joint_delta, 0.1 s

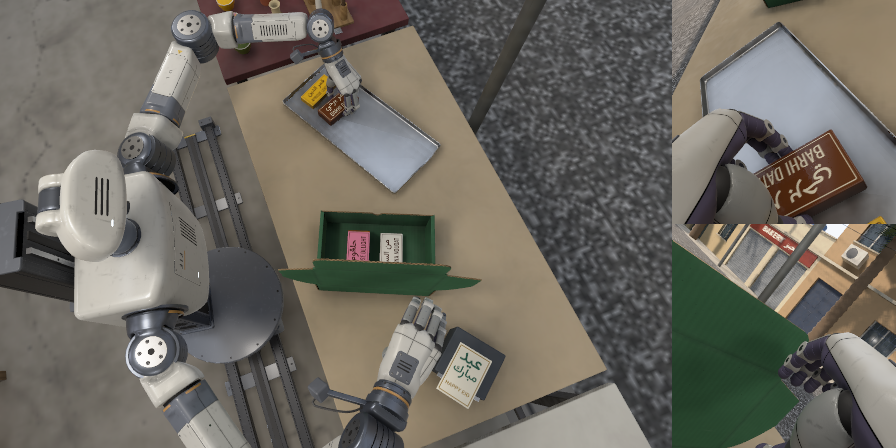R joints 79 64 -38 95 112 -65 -19, 562 -273 284, 36 43 -83, 52 65 56, 64, tips 15 7 124, 21 86 126, 4 87 125, -12 87 122, -27 89 109. L joints 101 66 -101 77 128 -70 -51, 561 381 22, -12 -7 -99, -54 84 0, 50, tips 15 -11 124, 23 -76 125, 7 -77 125, -10 -40 61, -21 -40 56. Torso joints 510. Base. Camera 452 -320 1029, 2 32 -95, 98 -20 -4

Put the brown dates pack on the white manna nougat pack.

R500501500500501500500501t500500500i500500500m500500500r500501500l499500500 L511500506499498487509485t501488499i499507499m500506498r500500498l500500499 B500500500
